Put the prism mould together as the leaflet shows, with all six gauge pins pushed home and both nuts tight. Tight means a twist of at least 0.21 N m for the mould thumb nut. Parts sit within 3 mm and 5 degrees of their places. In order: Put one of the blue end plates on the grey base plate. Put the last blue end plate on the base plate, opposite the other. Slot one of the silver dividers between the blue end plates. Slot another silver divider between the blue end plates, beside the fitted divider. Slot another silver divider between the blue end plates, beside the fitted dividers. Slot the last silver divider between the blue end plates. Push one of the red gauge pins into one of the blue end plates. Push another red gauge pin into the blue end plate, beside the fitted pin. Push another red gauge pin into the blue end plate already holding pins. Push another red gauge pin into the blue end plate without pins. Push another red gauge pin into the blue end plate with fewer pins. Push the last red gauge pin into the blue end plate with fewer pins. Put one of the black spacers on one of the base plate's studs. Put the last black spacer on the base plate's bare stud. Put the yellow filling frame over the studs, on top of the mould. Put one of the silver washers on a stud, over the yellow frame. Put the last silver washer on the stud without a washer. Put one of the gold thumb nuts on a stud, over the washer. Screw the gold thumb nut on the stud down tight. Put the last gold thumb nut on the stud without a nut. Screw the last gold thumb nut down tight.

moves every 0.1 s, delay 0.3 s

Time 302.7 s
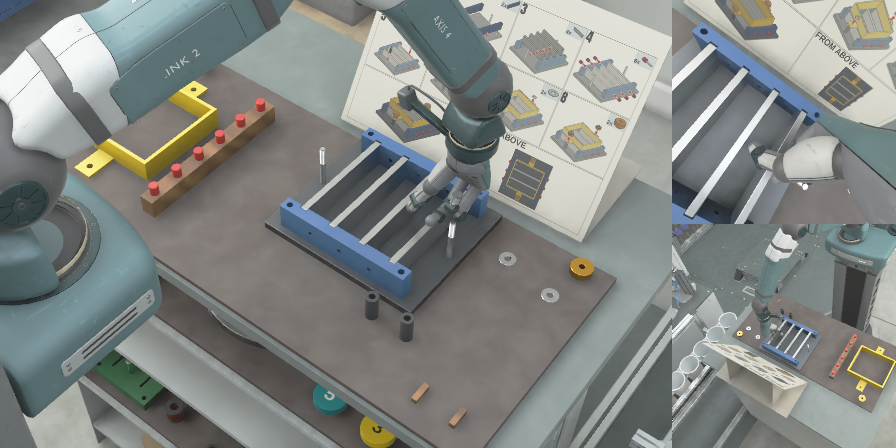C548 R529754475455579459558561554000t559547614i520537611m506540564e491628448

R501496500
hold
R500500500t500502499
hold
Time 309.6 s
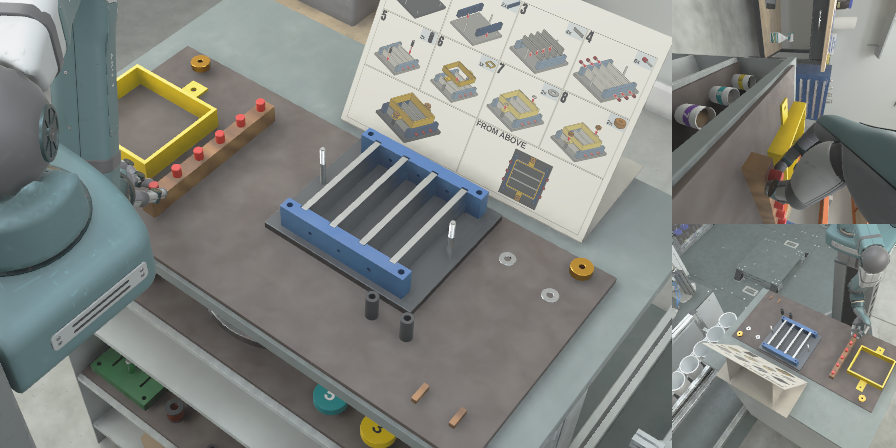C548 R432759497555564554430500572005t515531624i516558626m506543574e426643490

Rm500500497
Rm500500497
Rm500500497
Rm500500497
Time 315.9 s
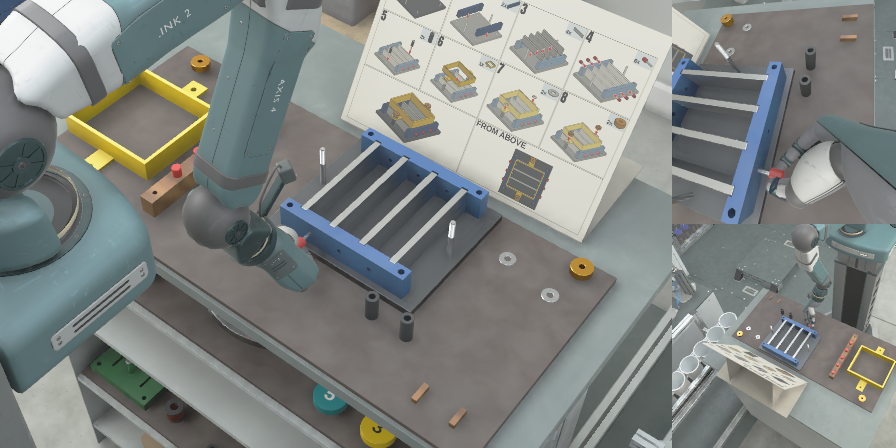C548 R484761472503558581556566450002t515534624i516557625m507545563e484630463

R504500506
R503500503
hold
hold
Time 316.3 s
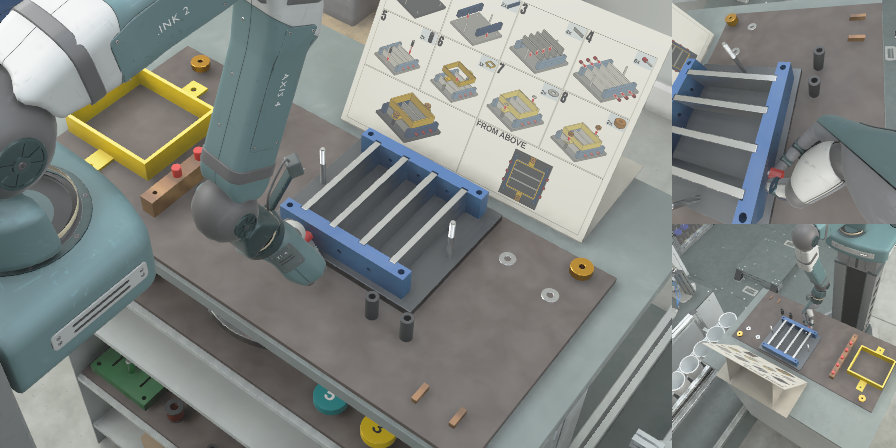C548 R486761475503558581556566451002t515534624i516557625m507545563e484629463

R501500501
Rt503511497i502490497
Rt501504499i501496499
Rt500499500i500501500
Rt500497500i500503500
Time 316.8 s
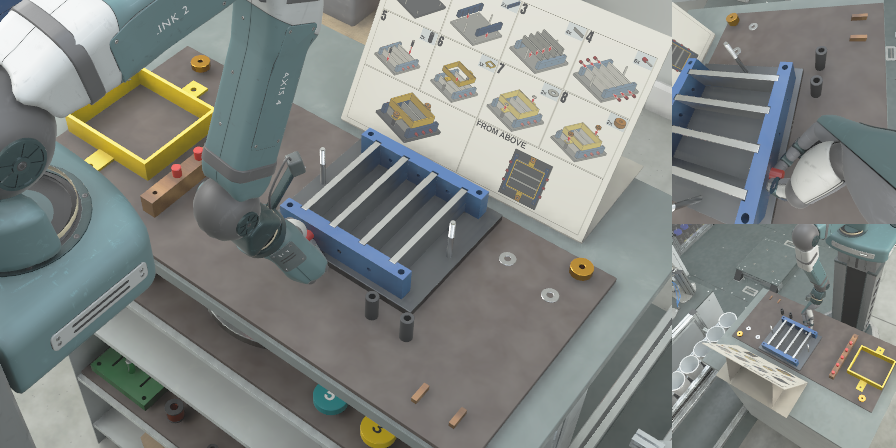C548 R486761475503558581556566451002t515534624i516557625m507545563e483629463

Rt500495500i499505500
Rt500492500i499509500m500498503
Rt501491500i499510500m500497505
Rt502492501i500509500m500499507
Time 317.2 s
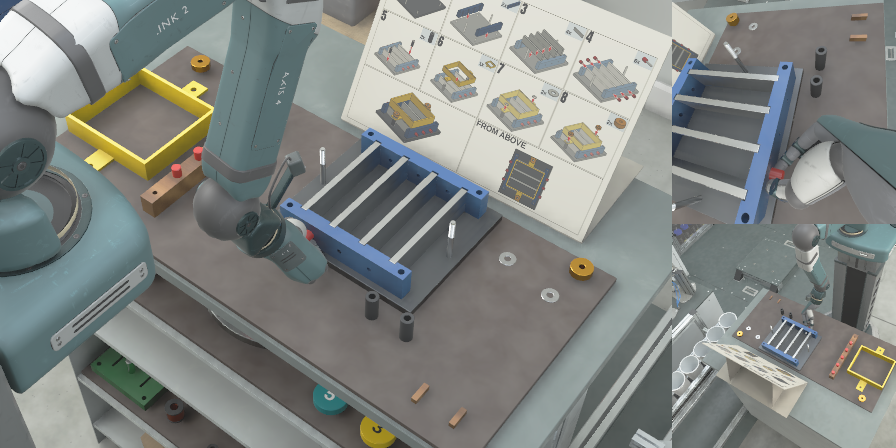C548 R486761475503558581556566451005t514533624i516559625m507545563e483629463

Rt502494501m500500504
Rt503496501i499509501m500500503
R502498500m500500502
R505485496500502500500i499509502m500500502
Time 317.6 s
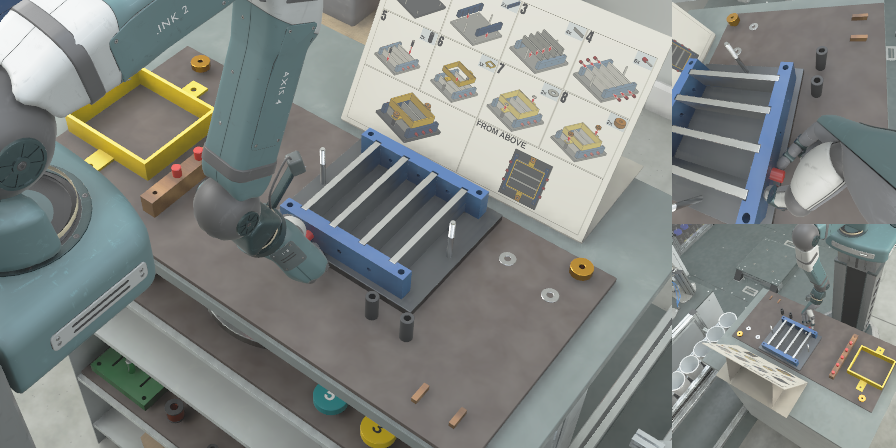C548 R486761475503558581556566451014t513525624i516565624m507542568e483629463

R507472492500502499500t504499501m500500502
R501471497497492495500t503502500i500499500m499501503
R492478504494479489500t500504500i500495500
R485488511492471485500i500494500
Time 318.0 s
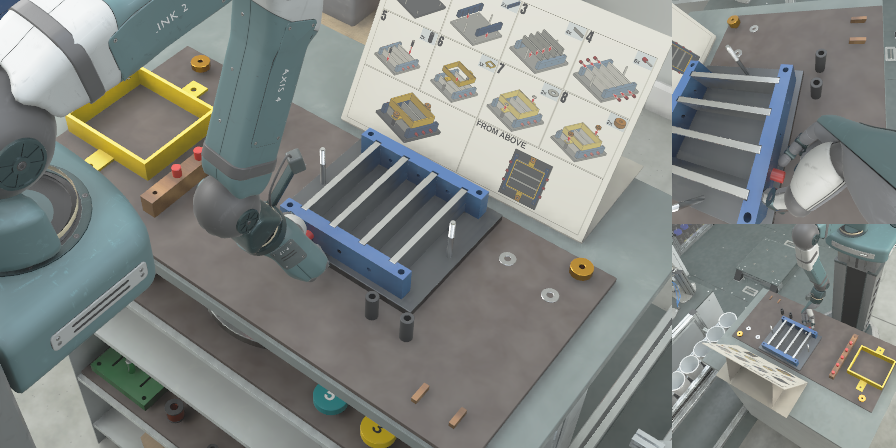C548 R487759474504558581556566450021t514522624i515572625m507543571e483626462

R482496513492468484500t498502500i500496500
R481500514492467483500
R481500514491467482500
R481500514492467481500
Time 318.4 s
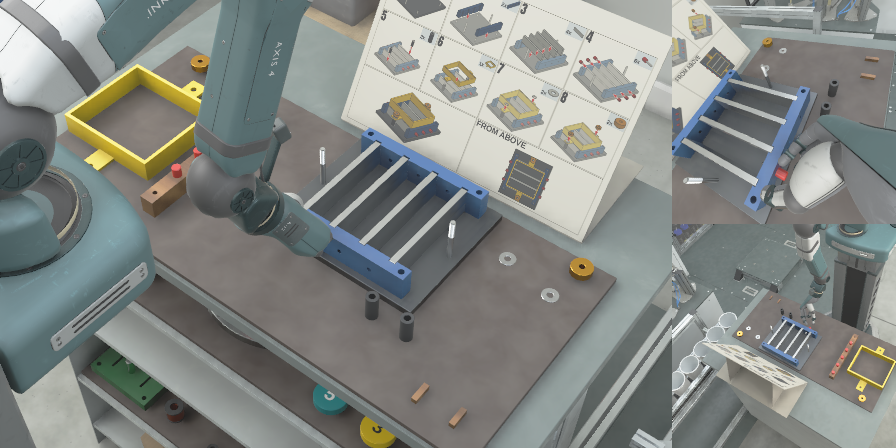C548 R484750475492564576575554462018t516524625i515570626m506543574e481617460

R480500514492467481500
R479500514492467481500
R479500514492468481500
R479500514493468480500
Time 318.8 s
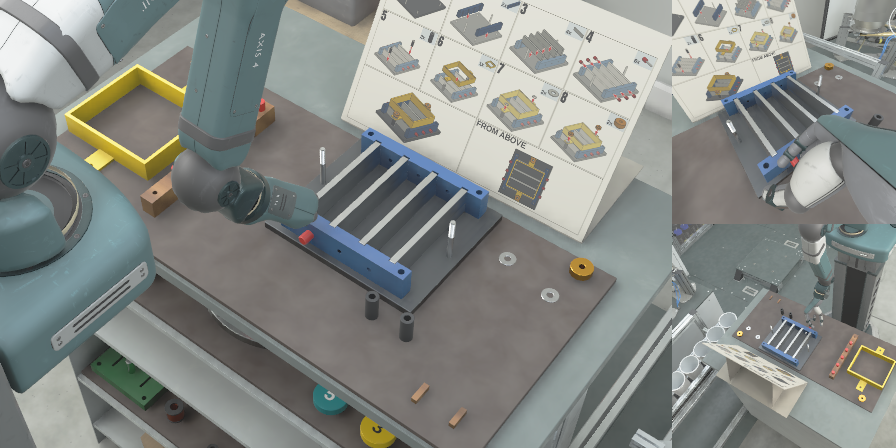C548 R476750480478578559596528499016t515525625i515568626m506543574e476618465

R478500514493468479500
R478500514494468479500
R478500513494469479500
R478501513495469478500
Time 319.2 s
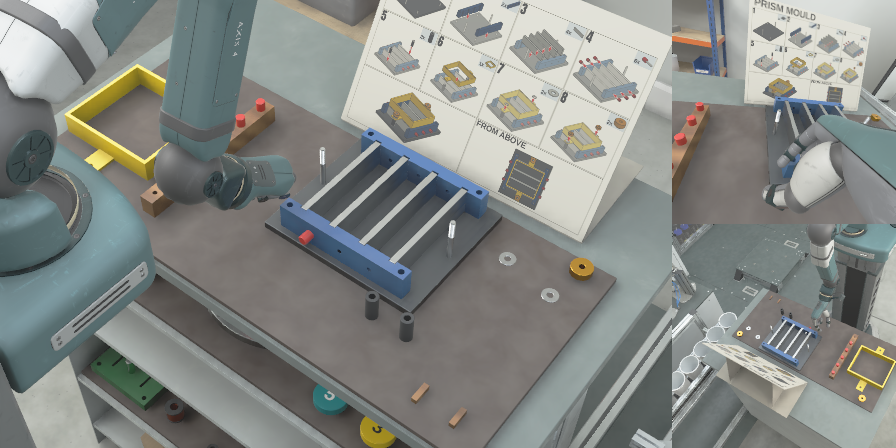C548 R468750485479591537590503543016t515525625i515568626m506543574e469619471

R477501512495469477500
R477501512496470477500
R477501511497470477500
R476502511497470476500
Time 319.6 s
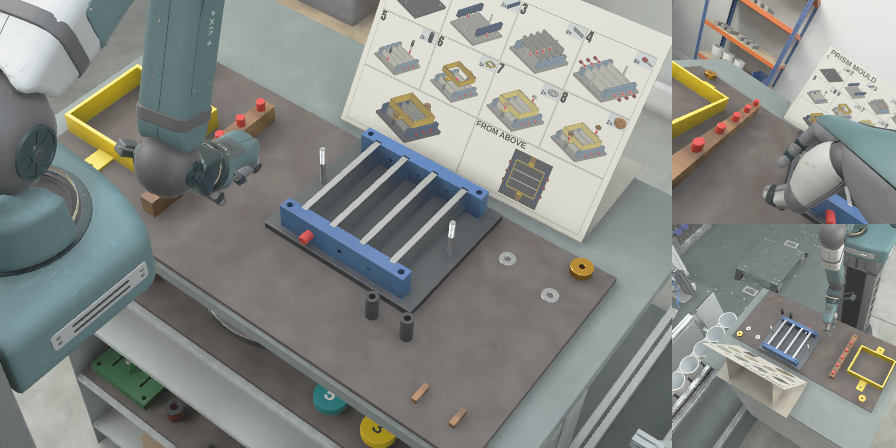C548 R460751490496598522559485579016t515525625i515568626m506543574e460620477

R477502510498470475500
R477502510499471475500
R477503509499472475500
R478503509500473475500
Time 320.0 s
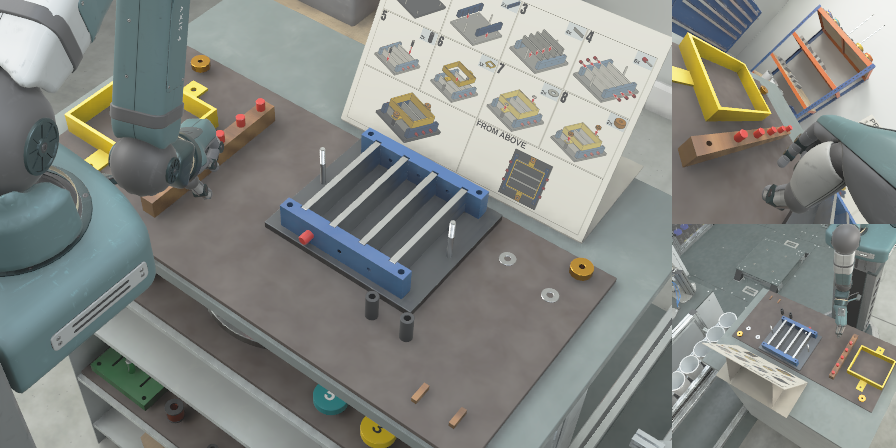C548 R452751495522596519511478597016t515525625i515568626m506543574e450623482

R479503508501475475500
R482503507502478478500
R485503506502482482500
R489502504501486486500
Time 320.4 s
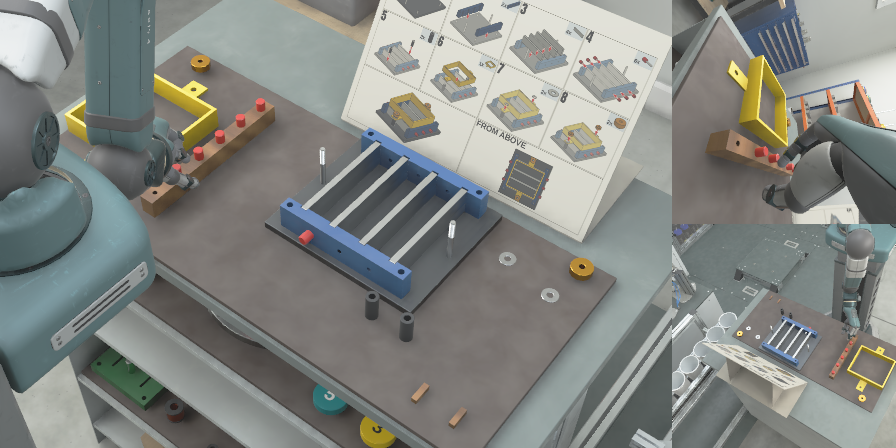C548 R445752499543585530469483594016t515525625i515568626m506543574e439627486

R492501503501490489500
R495501501501495494500
hold
R500500500500500500500
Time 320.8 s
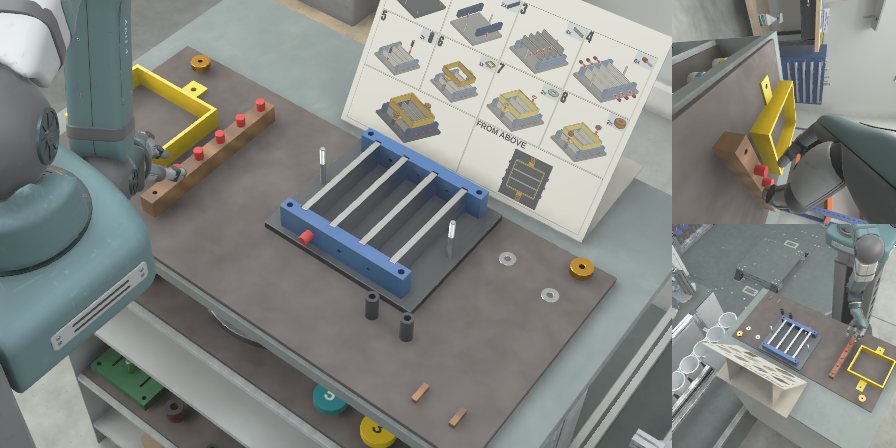C548 R438752502556569546439496579016t515525625i515568626m506543574e431632488

hold
R500500501
R502506503
R504513505500501500500
R505515505500502500500
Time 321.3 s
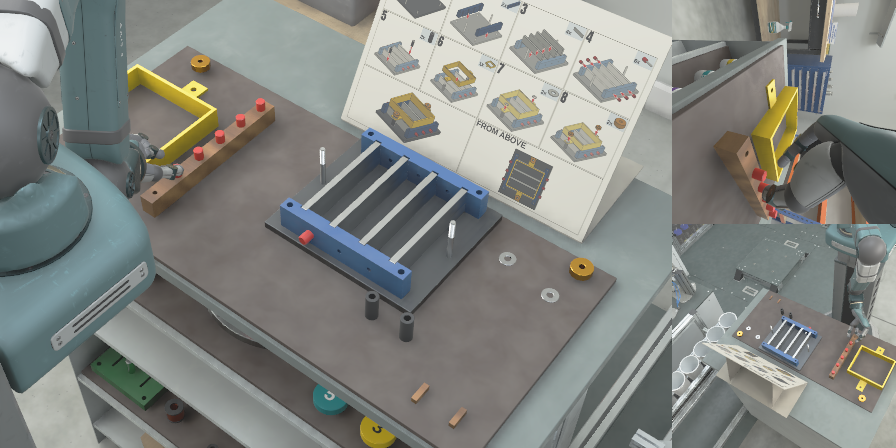C548 R437753503558564551434500575016t515525625i515568626m506543574e430633489

R505512505
R503507502
hold
R500500500
